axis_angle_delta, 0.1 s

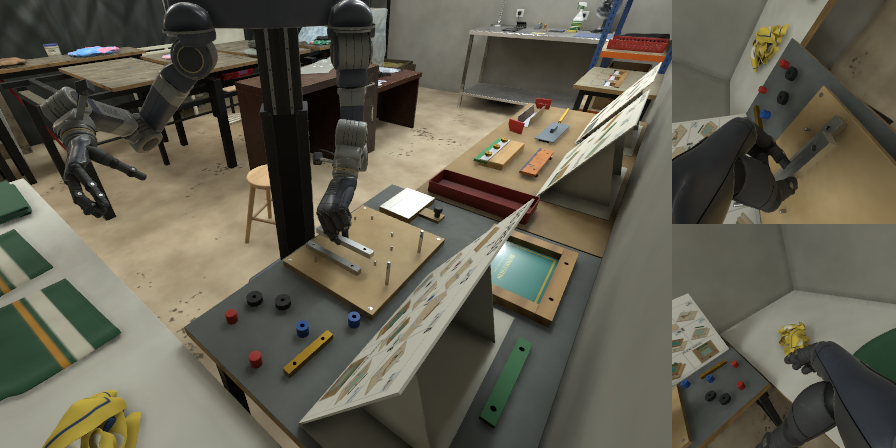R 481 -302 221, 20 74 -64, 97 -26 0, 96, tips 15 -12 123, 21 106 124, 4 106 125, -13 107 122, -28 104 102. L 487 141 70, 24 25 -94, -73 68 0, 3, tips 15 -34 124, 16 -58 125, 7 -45 64, -10 -42 56, -22 -42 51. Base. Camera 1129 81 561, -82 6 -58, 8 100 -1

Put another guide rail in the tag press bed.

right position: 0.0 0.0 0.0; rotation: -0.83 -0.47 -0.29 0.1
left position: -4.2 3.6 -0.4; rotation: 0.11 0.23 -0.97 1.1; gripper: 0.0; thumb: 0.5 -3.2 -1.5; index: 0.6 2.9 -1.5; middle: 0.0 0.0 0.0; ring: 0.0 0.0 0.1; little: 0.0 0.0 0.0
base: 0.0 0.0 0.0
